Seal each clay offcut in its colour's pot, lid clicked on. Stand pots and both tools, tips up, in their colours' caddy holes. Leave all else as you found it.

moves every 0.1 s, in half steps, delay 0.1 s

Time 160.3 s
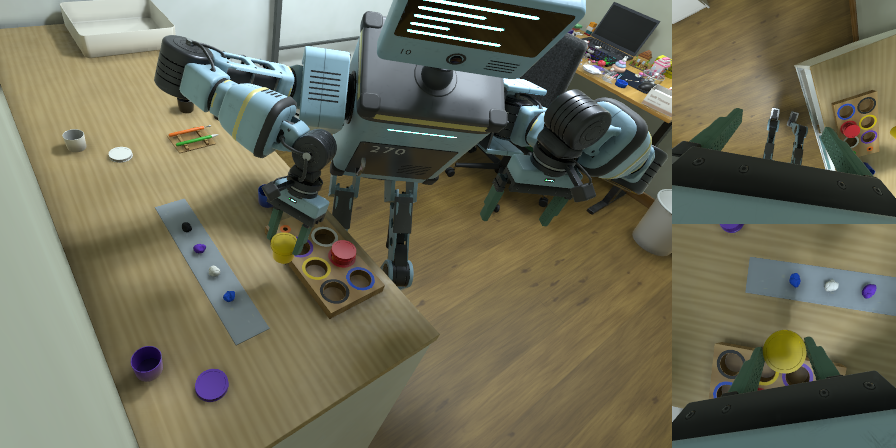C544 R504673405484596475416500554056e445607453 L607631398500600500400500495110e669610428

R566500506e554476454
R542500504e534488472
R518500502
R504500500498500500500
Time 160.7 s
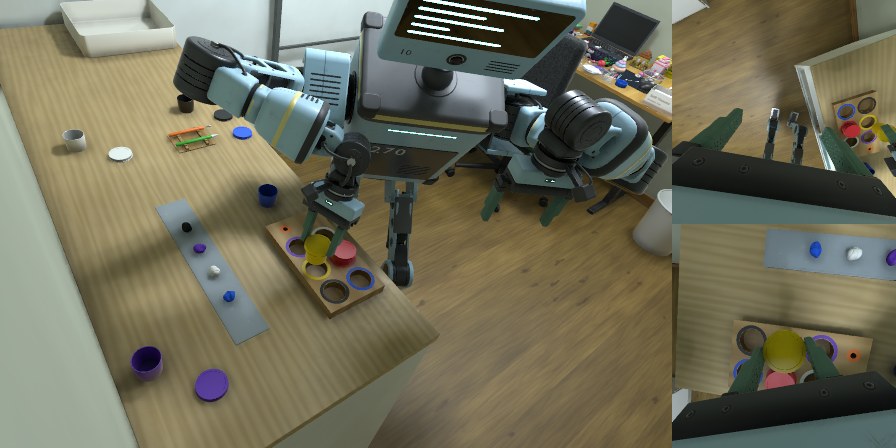C544 R519673407483596476417500556056e457601442 L607631398500600500400500495110e669610428

hold
R500500500500500500500
R500502500
R500520502
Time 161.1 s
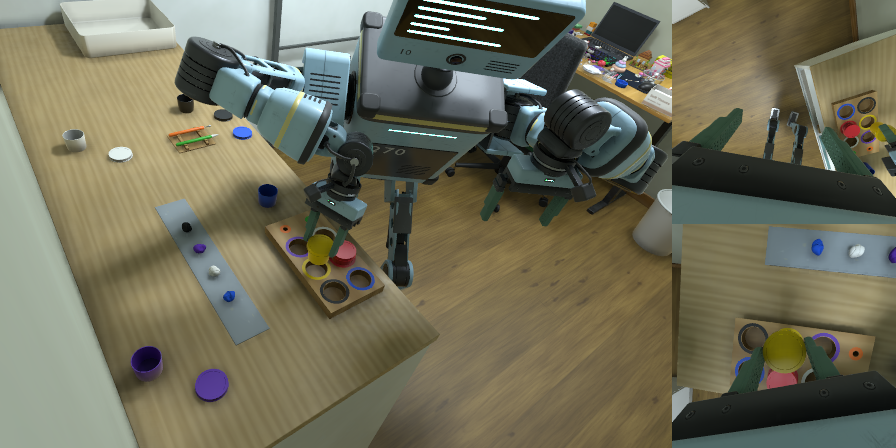C544 R520673407483596475417500556056e457601441 L607631398500600500400500495110e669610428

R502540504
R502552504
R502552502
R500544500
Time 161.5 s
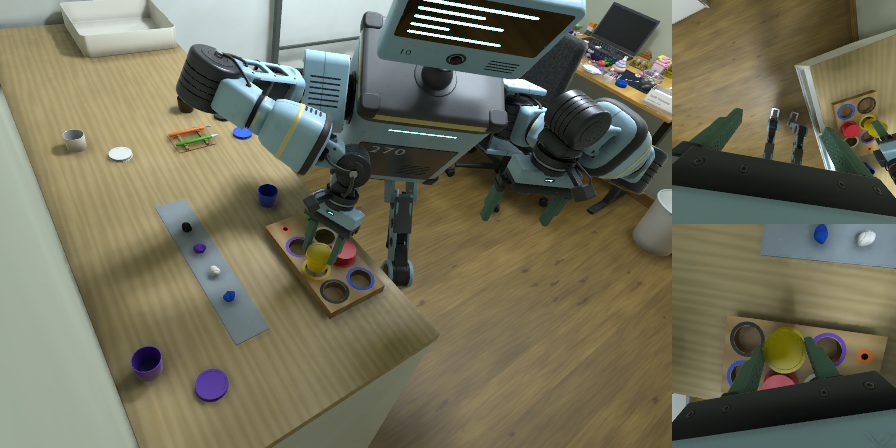C544 R520684408483596476417500556056e459605438 L607631398500600500400500495110e669610428

R500530500500500500510
R500516500500500500508
hold
hold
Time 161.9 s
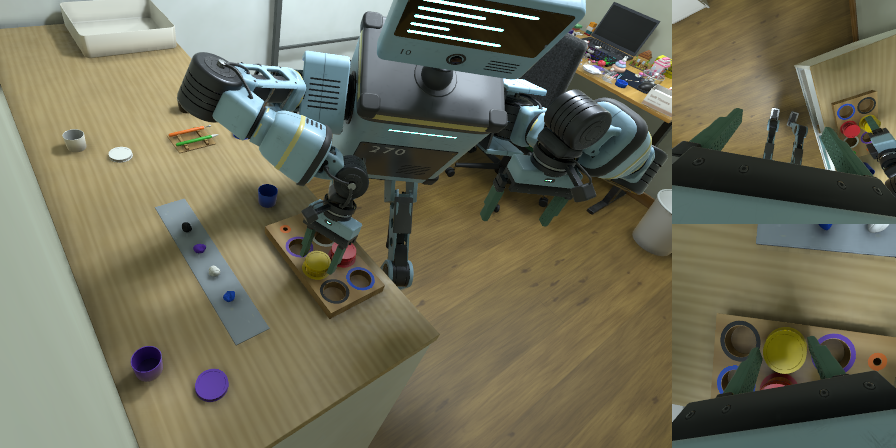C544 R520688407483596476417500556064e460606437 L607631398500600500400500495110e669610428

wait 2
R498482498e492500506
R492468494
R468470472504498498500
R446480450508496496500
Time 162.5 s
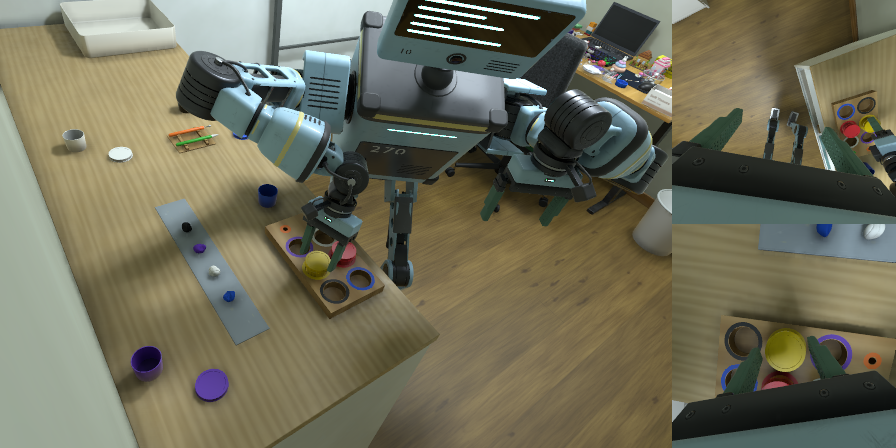C544 R519684407483596476417500556064e458606438 L607631398500600500400500495110e669610428

R432490440512494494500
R426496438514492494478
R420500448514492494500e464528530
R412500462514490494500
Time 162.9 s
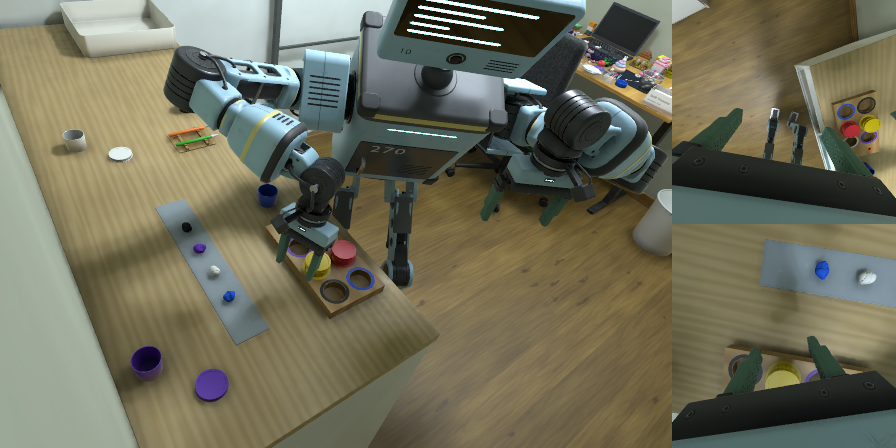C544 R506681395488598483415499553062e450608445 L607631398500600500400500495110e669610428

R406500486514490492500
R404500508512490492500
R406502530512492492500
R412504542512492494500
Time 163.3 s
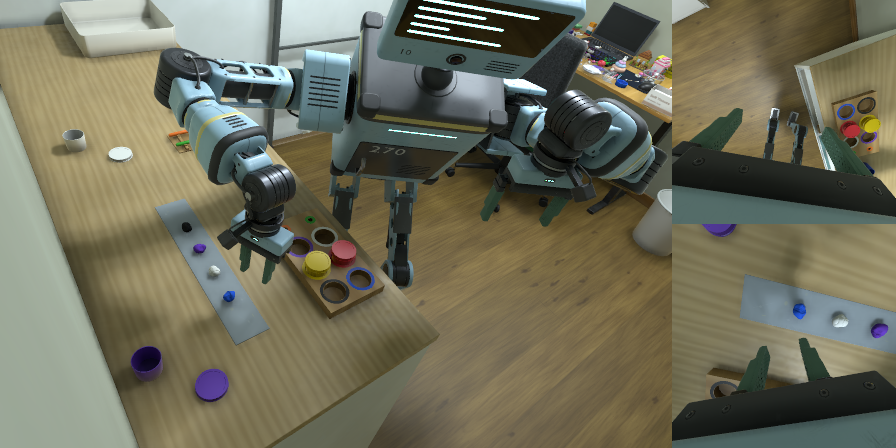C544 R485682391495600492411499546042e441615455 L607631398500600500400500495110e669610428

R420510544510494496500
R432516538508496496500
R454522524
R478520510
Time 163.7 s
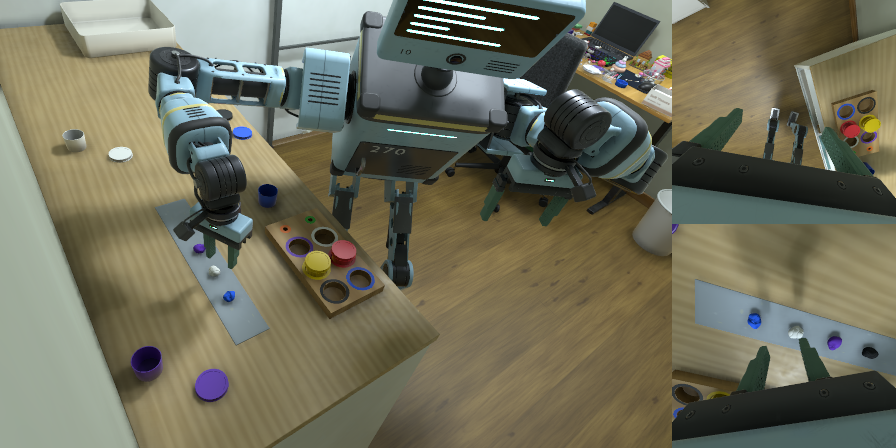C544 R468684400500600499409500542042e433622468 L607631398500600500400500495110e669610428

R492512504
R498504502
hold
hold
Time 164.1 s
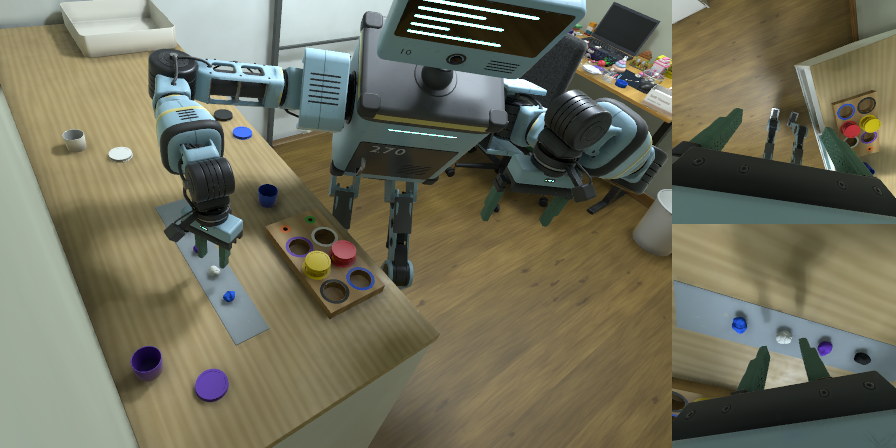C544 R465686401500600500409500542042e432623471 L607631398500600500400500495110e669610428

R502512500
R502528500
R500540500
R500544500
